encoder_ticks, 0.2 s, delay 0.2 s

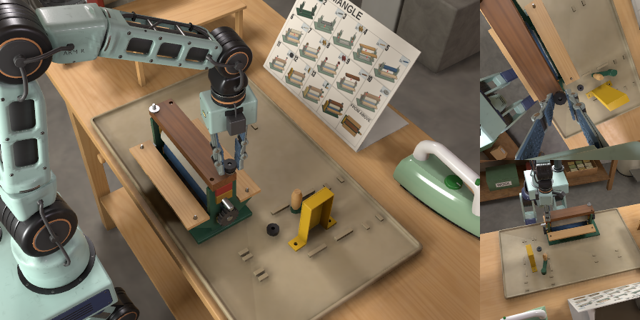R joints -8 4 -14 114 1 62 -83, 412 -39 223, 0 -1 -100, 97 -23 0, 28. Torso joints 368. Base. Camera -9 -695 1112, 37 55 -75, 83 -56 0
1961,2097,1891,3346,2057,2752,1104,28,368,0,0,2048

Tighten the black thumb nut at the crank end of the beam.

1941,2097,1872,3347,2057,2750,1683,21,368,0,0,2048
